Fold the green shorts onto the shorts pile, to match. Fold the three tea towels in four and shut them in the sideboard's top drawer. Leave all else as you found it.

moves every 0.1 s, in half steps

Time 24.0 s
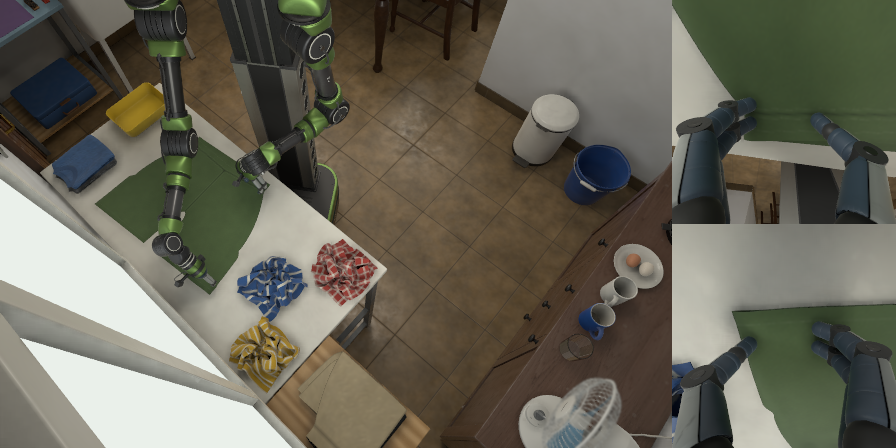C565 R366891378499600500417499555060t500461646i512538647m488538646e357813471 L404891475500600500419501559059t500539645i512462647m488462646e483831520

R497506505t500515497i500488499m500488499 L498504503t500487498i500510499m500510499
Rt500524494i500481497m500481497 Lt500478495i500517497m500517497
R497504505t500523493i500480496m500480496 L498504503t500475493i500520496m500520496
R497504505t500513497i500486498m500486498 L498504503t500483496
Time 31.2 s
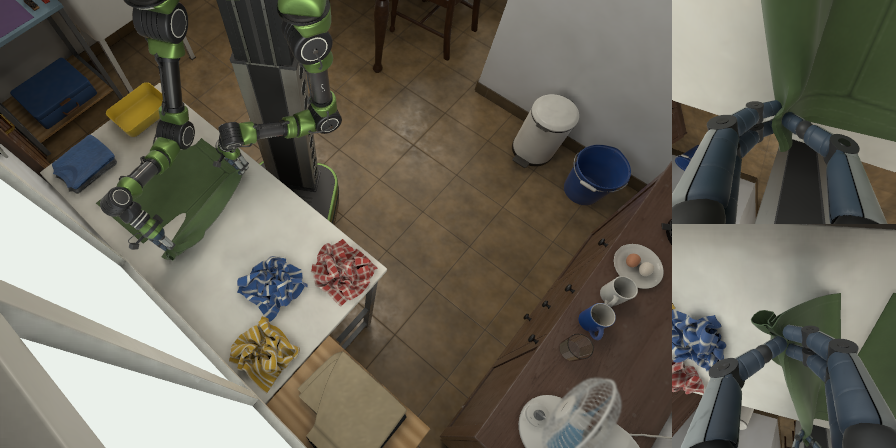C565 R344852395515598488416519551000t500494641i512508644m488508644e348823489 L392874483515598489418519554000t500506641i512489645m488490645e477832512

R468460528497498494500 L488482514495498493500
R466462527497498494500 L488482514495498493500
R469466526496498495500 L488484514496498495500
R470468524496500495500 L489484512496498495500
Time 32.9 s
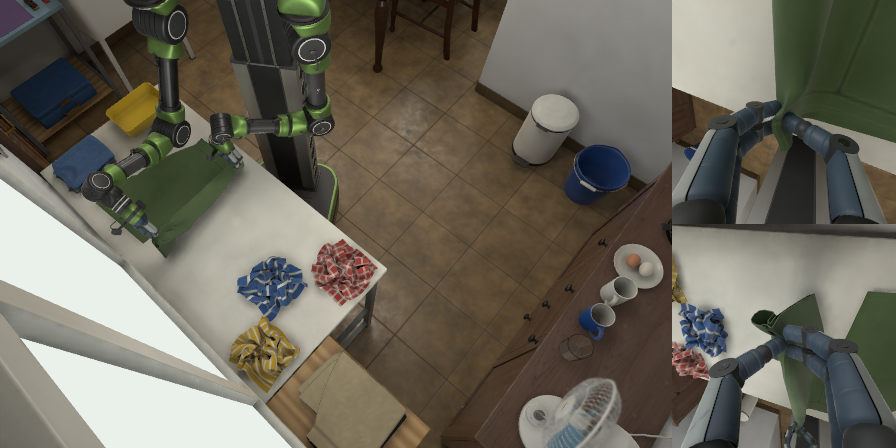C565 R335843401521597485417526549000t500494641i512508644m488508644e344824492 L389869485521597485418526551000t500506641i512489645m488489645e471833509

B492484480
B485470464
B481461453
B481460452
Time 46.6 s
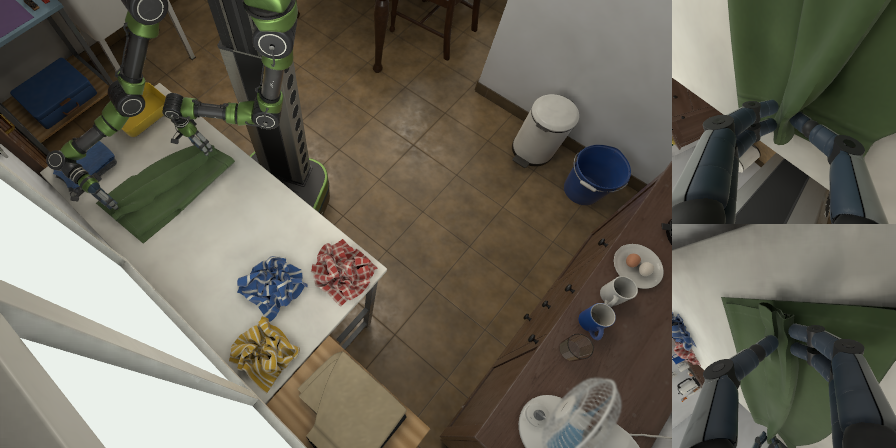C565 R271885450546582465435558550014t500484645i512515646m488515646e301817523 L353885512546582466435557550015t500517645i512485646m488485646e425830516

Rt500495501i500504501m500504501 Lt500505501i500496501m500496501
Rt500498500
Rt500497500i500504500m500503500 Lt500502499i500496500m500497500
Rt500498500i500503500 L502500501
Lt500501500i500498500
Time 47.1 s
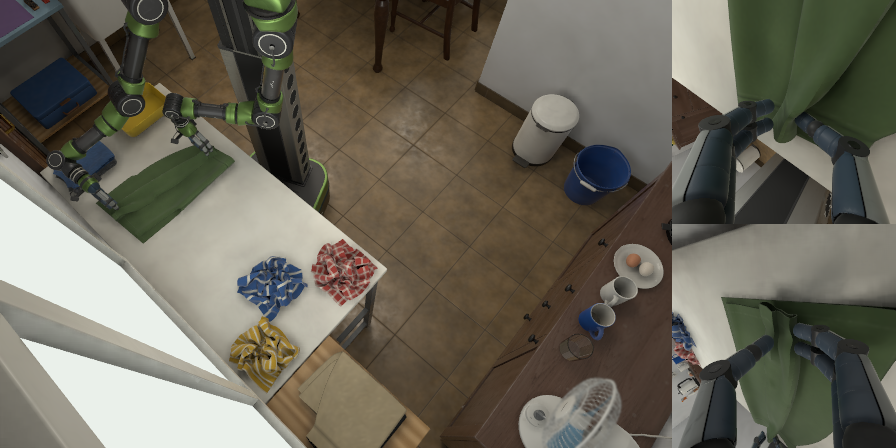C565 R271885450546582465435558550023t500479646i512520647m488519647e301817523 L353885512546582466435557550024t500521645i512480647m488481646e425830516

hold
Rt500498500i500502500m500503500 Lt500502500i500498500m500498500
Lm500498500
Rt500498500m500502500
hold
Rt500497500i500503500m500502500 Lt500502500i500498500m500497500
Li500498500
Ri500502500 L502498501m500498500
hold
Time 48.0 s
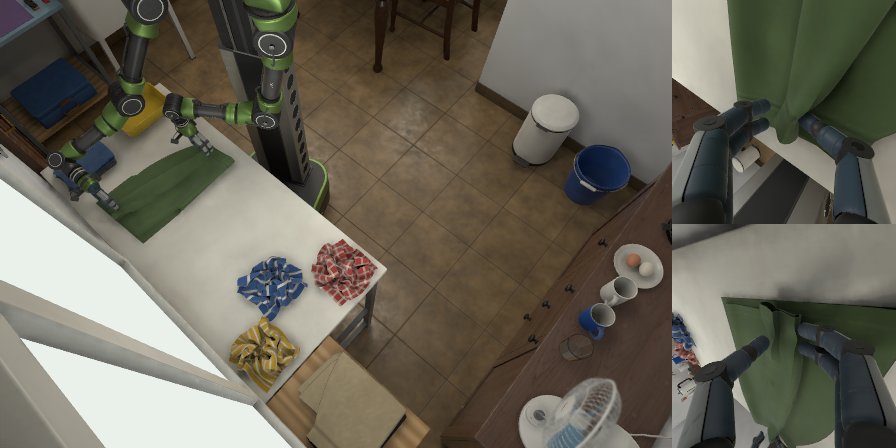C565 R271885450546582465435558550032t500475646i512524647m488524647e301817523 L353885512546582466435557550032t500525645i512476647m488476647e425830516

R501496503t500498500i500502500m500502500 L501498503t500502500i500497500m500498500
R500494504m500502500 L498496503
R493490508t500497500i500504500m500504500 L494492506t500504500i500496500m500496500
R490488510 L490488510
R483488513t500496500i500504500m500504500 L484486516t500504500i500496500m500496500
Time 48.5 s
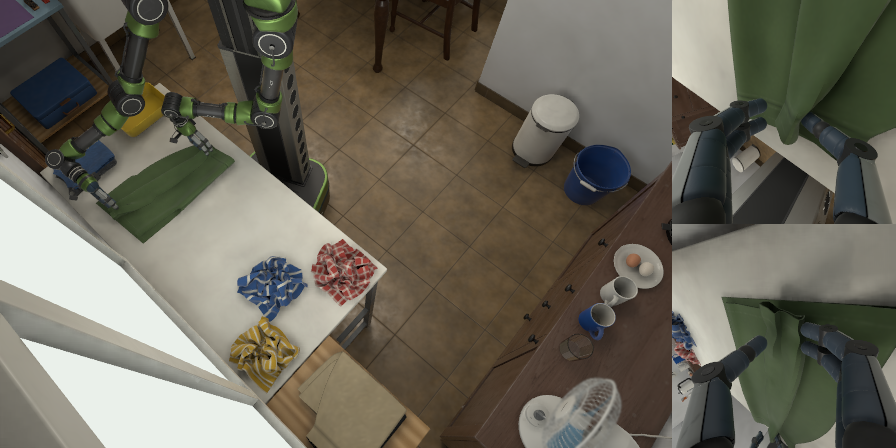C565 R270884451546582465435558550038t500472646i512527647m488527647e300817524 L352885513546582466435557550039t500528645i512473647m488473647e424830516

R481490517 L478488518
R477492519i500502500m500503500 L476490518t500502500m500497500
R475494520 L476494518
R475494520 L475494520m500499500
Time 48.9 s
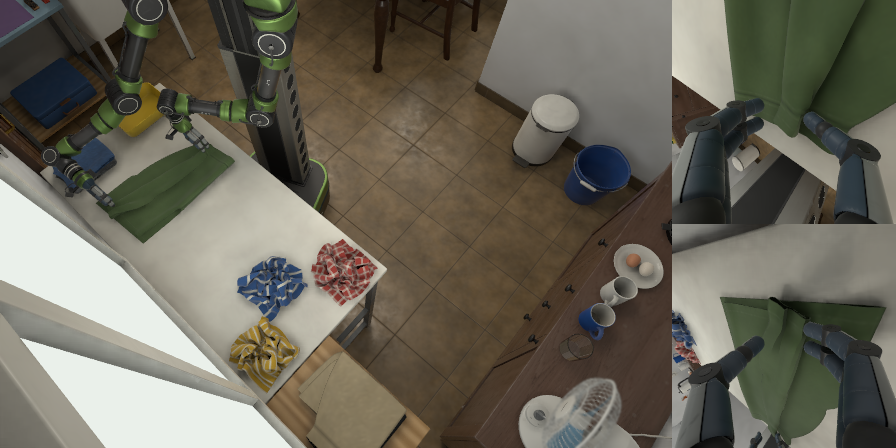C565 R266883453546582465435558550044t500469646i512530647m488530647e298816524 L348883516546582466435557550044t500531645i512470647m488470647e420829517

R477494519 L476494521
R477490519 L477492519
R477488519 L478490518
R478486518 L478488518
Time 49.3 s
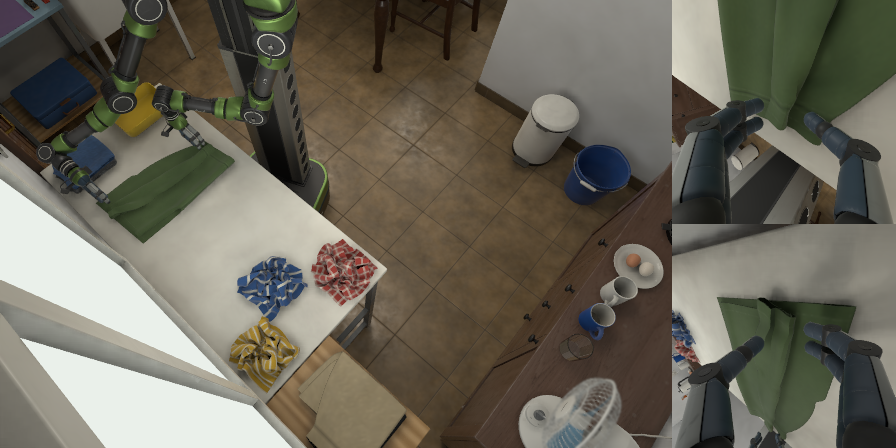C565 R261882456546582465435558550044t500469646i512530647m488531647e294814524 L343882519546582466435557550044t500531645i512470647m488469647e415827518

R480484519 L478486518
R479480516 L481484517
R482480515 L482484515
R486480513 L485484514
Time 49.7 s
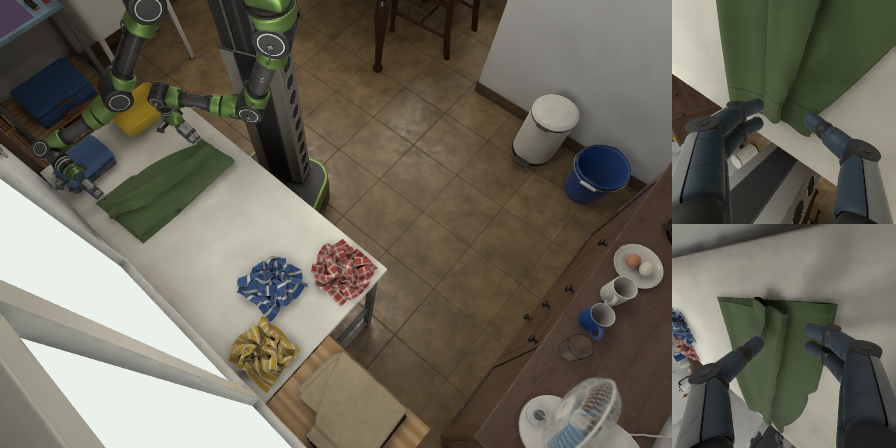C565 R257879459546582465435558550044t500469646i512530647m488531647e292813525 L339880521546582466435557550044t500531645i512470647m488469647e411826520

R490484510 L490488510
R493488508 L493490508
hold
hold
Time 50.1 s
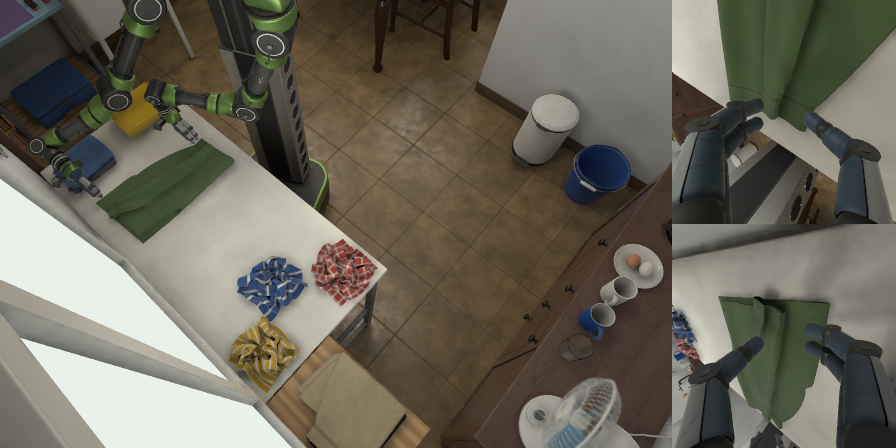C565 R256877460546582465435558550044t500469646i512530647m488531647e291812526 L338878523546582466435557550044t500531645i512470647m488469647e410825520

hold
L502500501
hold
R503496502
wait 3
L504498498501498503500t500501500i500499500m500499500
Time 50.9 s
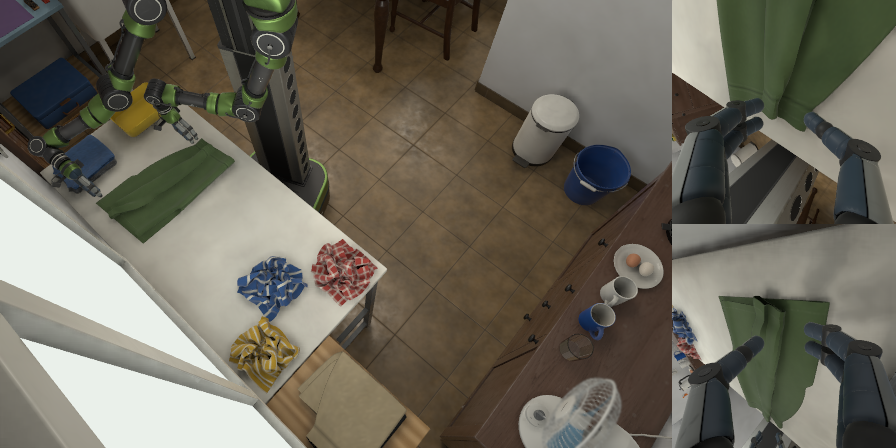C565 R256877460546582465435558550044t500469646i512530647m488531647e291813526 L337878523546582466435557550044t500531645i512470647m488469647e409825520

L507498495503498506500t500503500i500497500m500497500
L509500492508496514500
L511500488510494519500t500504500i500496500m500497500
L516500484512492523500m500497500
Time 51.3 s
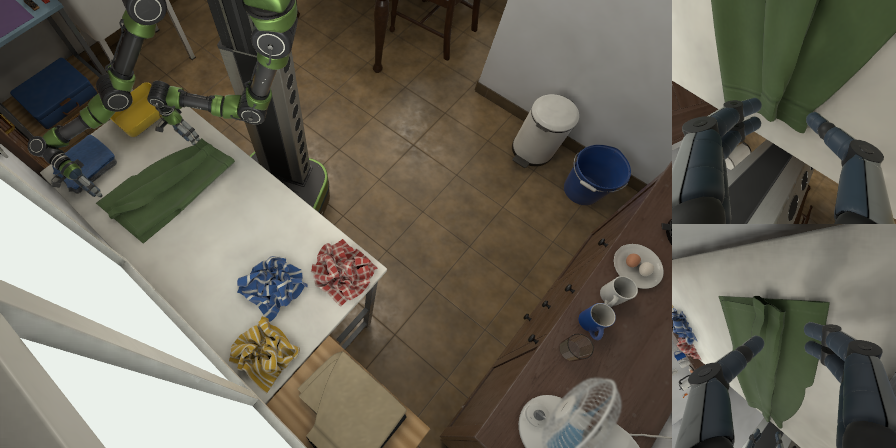C565 R256877460546582465435558550044t500469646i512530647m488531647e291813526 L338878521540587471429549550051t500535645i512467647m488467647e414827519

L517500482515490527500t500504500i500496500m500496500
L518502480516490528500i500496500
L518502480516490528500t500504500i500496500m500496500
L519504479516490528500t500504500i500496500m500496500
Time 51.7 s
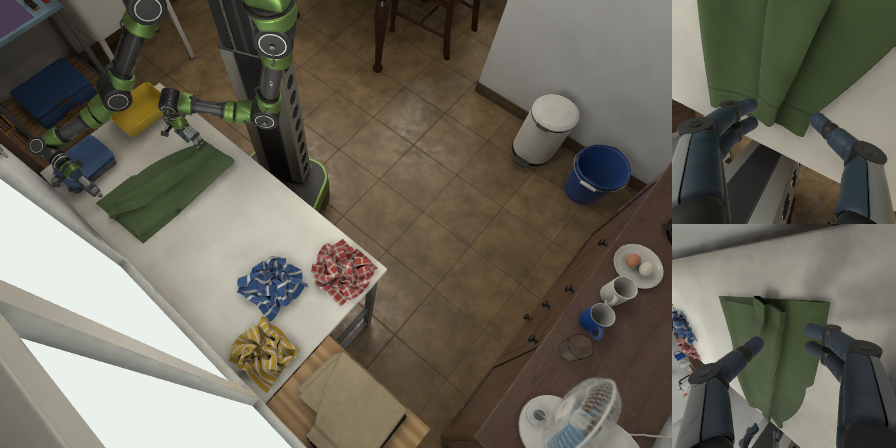C565 R256877460546582465435558550044t500469646i512530647m488531647e291813526 L341879518527595481420533550059t500539645i512463647m488463647e425830516

L519504479515490527500t500504500i500496500m500496500
L521504480516490528500t500504500i500496500m500496500
L521502480516492528500t500504500i500496500m500496500
L523502476517492526500i500496500m500496500
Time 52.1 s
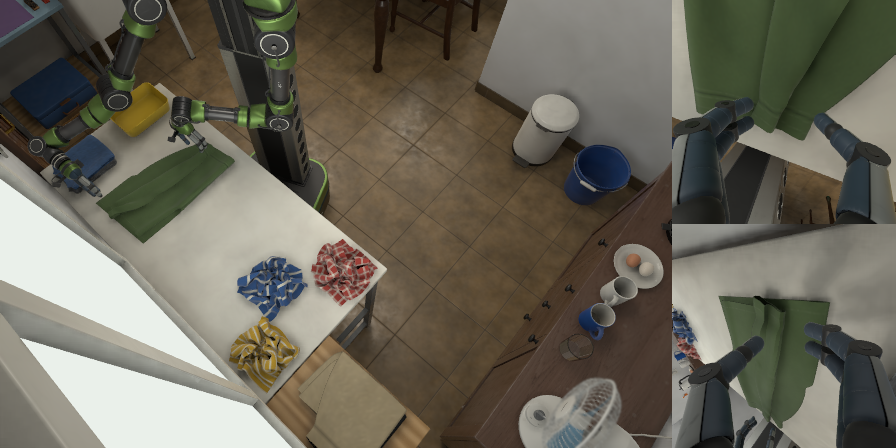C565 R256877460546582465435558550044t500469646i512530647m488531647e291813526 L343880515512599491413514548068t500543645i512458647m488458647e437832514

L527502474517492526500t500504500i500496500m500496500
L527504474520492525500i500496500
L526504475520492525500t500504500i500496500m500496500
L522506478520492525500t500503500
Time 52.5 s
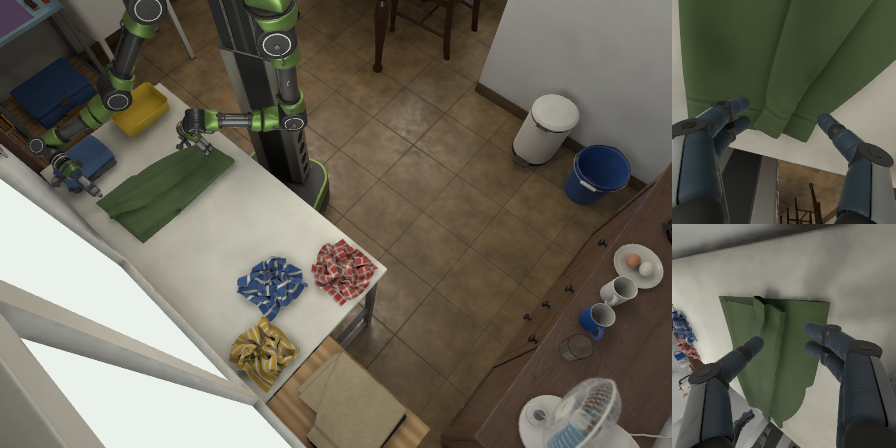C565 R256877460546582465435558550044t500469646i512530647m488531647e291812526 L347880510497600503410496544076t500547645i512454647m488454647e448833515

L517510482518492524500i500498500m500497500
L509520489512494519500
L501530494507496511500t500501500
L498534499
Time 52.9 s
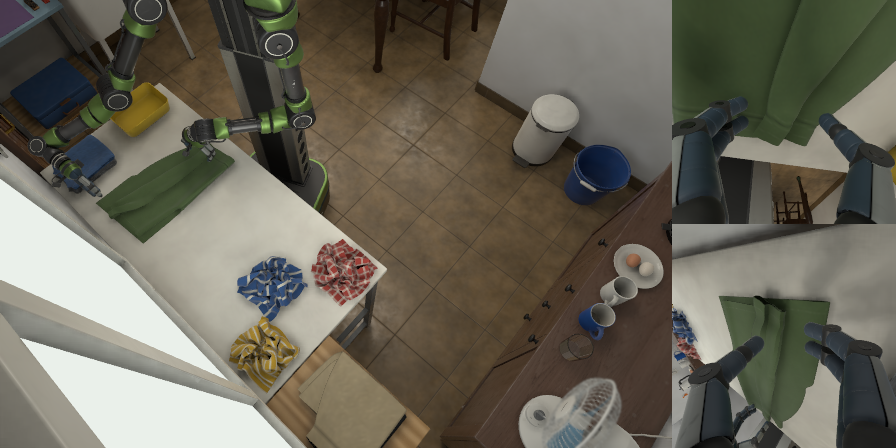C565 R256877460546582465435558550044t500469646i512530647m488531647e291812526 L348884509487599510410484541079t500549645i512453647m488452647e455832516

L497532501
L499522502
hold
hold
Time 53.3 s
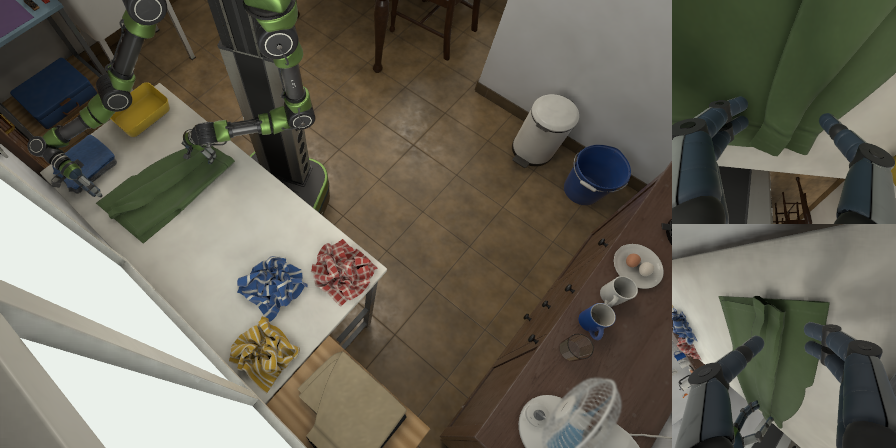C565 R256877460546582465435558550044t500469646i512530647m488531647e291812526 L347888509487599510410484540079t500549645i512453647m488452647e455832516

L502500501
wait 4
L498498503
L492498507
L482498511
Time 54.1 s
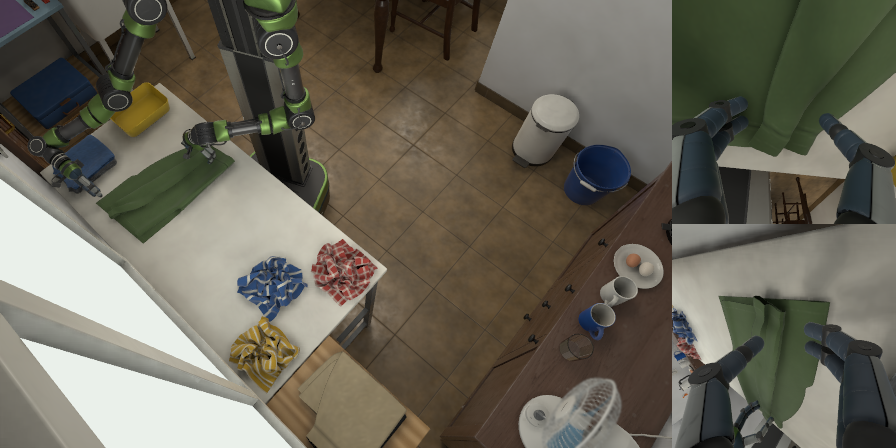C565 R256877460546582465435558550044t500469646i512530647m488531647e291812526 L347888509487599510410484540079t500549645i512453647m488452647e454832516

L477498512
L470500513501500503500
L467500513
L465500512
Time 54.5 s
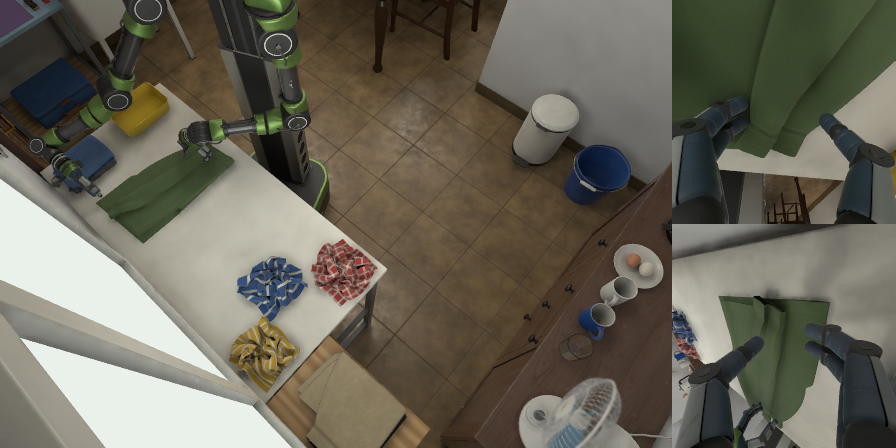C565 R256877460546582465435558550044t500469646i512530647m488531647e291812526 L342888511486599510410483540079t500549645i512453647m488452647e450833515

L466498511
L466498508
L466496503
L463496500
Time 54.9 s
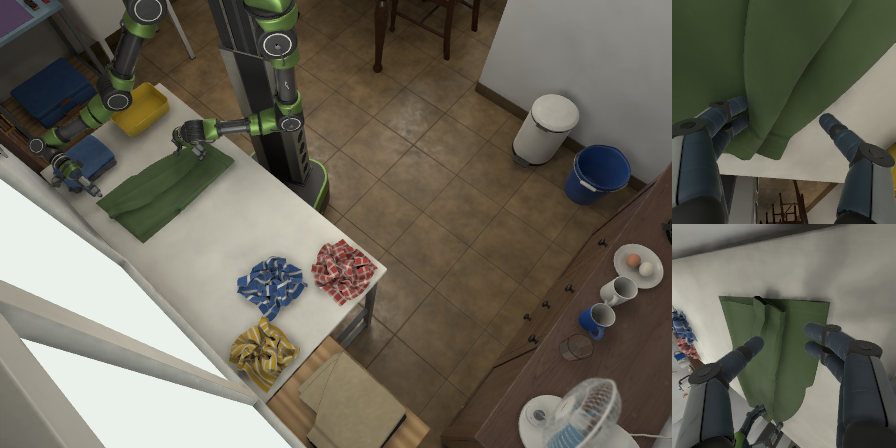C565 R256877460546582465435558550044t500469646i512530647m488531647e291812526 L336888512486598510410483540079t500549645i512453647m488452647e445833514

L463494497
L462494494
L463494492
L463494492
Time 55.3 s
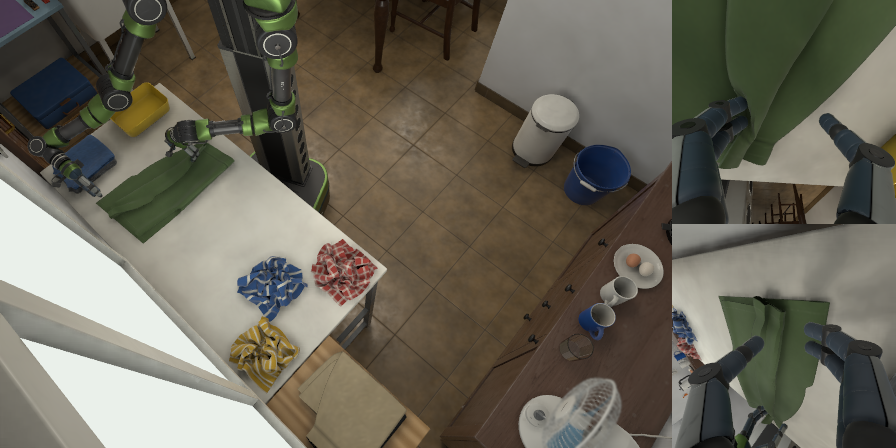C565 R256877460546582465435558550044t500469646i512530647m488531647e291813526 L329887511486598510410483540079t500549645i512453647m488452647e438832513

L463494492
L463494492
L463494492
L463492492
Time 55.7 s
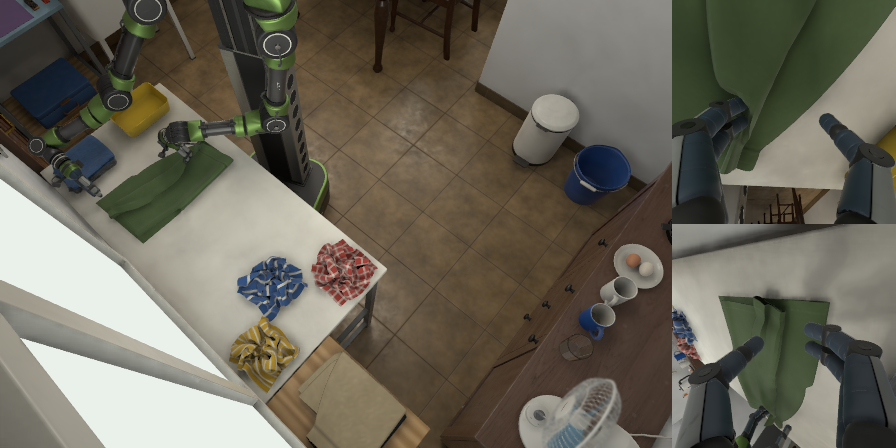C565 R256877460546582465435558550044t500469646i512530647m488531647e291813526 L322886510486598511410483540079t500549645i512453647m488452647e431831512

L465494493
L464492495
L465494493
L466494494
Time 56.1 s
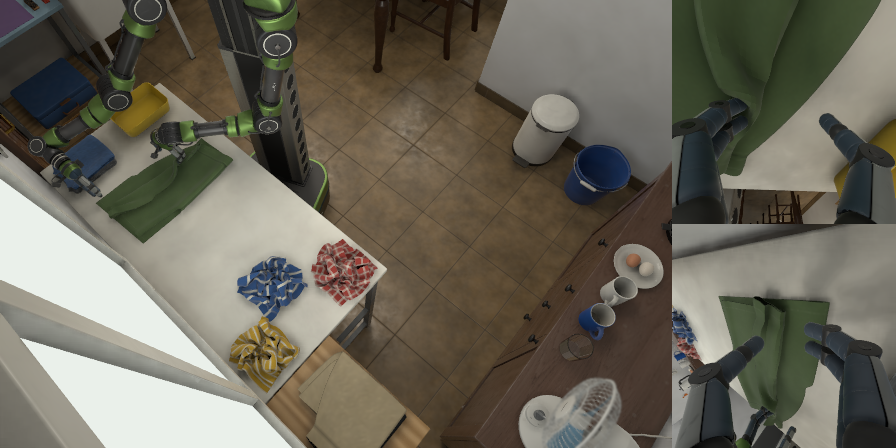C565 R256877460546582465435558550044t500469646i512530647m488531647e291813526 L316885508486598511410483540080t500549645i512452647m488452647e425830511

L469494494
L475494495
L481496496
hold
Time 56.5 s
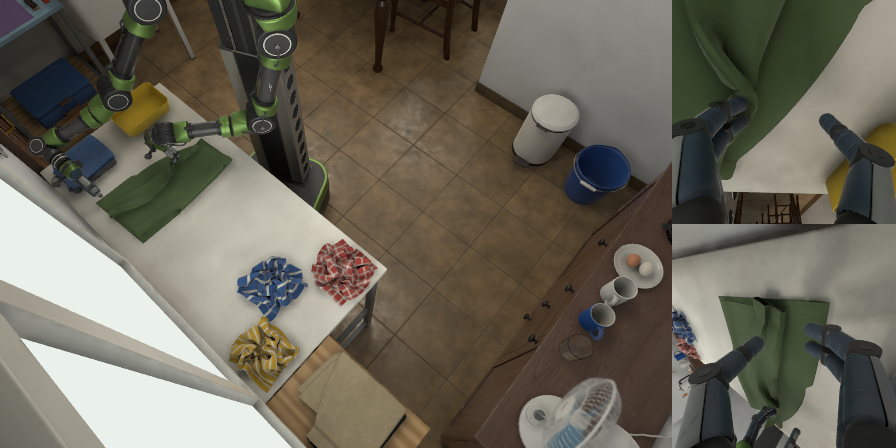C565 R256877460546582465435558550044t500469646i512530647m488531647e291813526 L311885507486598510410483540080t500549645i512452647m488452647e420829510

L497498501
hold
hold
hold
L503490502i500499500
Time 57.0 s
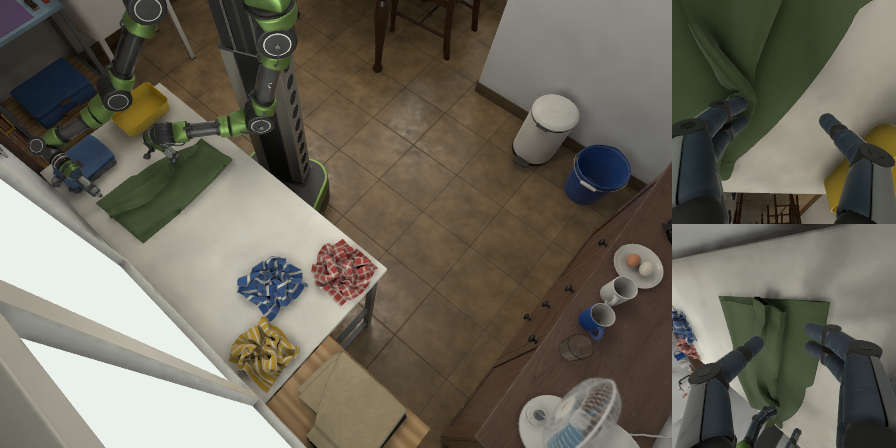C565 R256877460546582465435558550044t500469646i512530647m488531647e291813526 L310884507486598510410483540080t500549645i512452647m488452647e419828510

L508480502
L515468502
L520462498
L527464490i500501500
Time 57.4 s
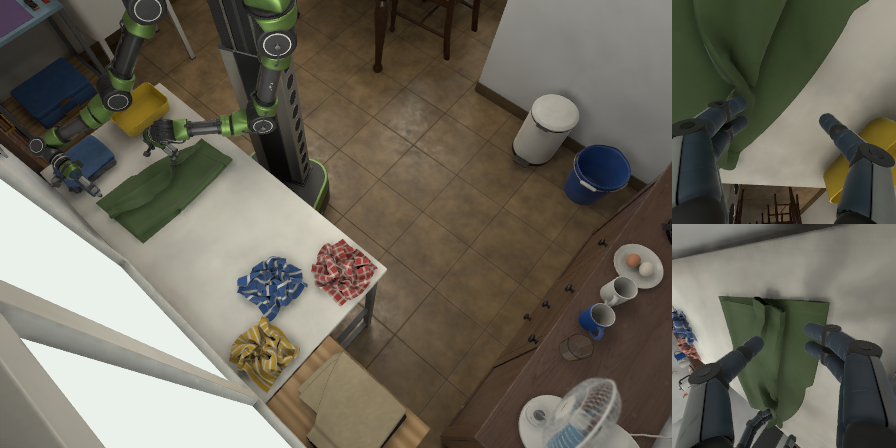C565 R256877460546582465435558550044t500469646i512530647m488531647e291813526 L312880507486598510410483540080t500549645i512452647m488452647e421829510

L533470479
L538476466
L541480457
L540486451500502500500
